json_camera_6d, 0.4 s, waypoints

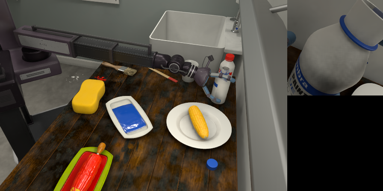R 373 -42 1074, 90 42 -7, -33 57 -76, 126, tips 0 -71 147, 62 35 146, -62 36 147. Camera 741, 1 -78 -63
{"arm": {"position": [0.373, -0.042, 1.074], "rotation": [0.276, -0.707, -0.651, -0.327, 0.568, -0.755], "gripper": 0.126, "thumb": [0.000, -0.071, 0.147], "index": [0.062, 0.035, 0.146], "middle": [-0.062, 0.036, 0.147]}}

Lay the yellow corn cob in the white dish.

{"arm": {"position": [0.373, -0.121, 1.010], "rotation": [0.257, -0.717, -0.647, -0.327, 0.566, -0.757], "gripper": 0.127, "thumb": [0.000, -0.071, 0.147], "index": [0.062, 0.035, 0.146], "middle": [-0.062, 0.035, 0.147]}}
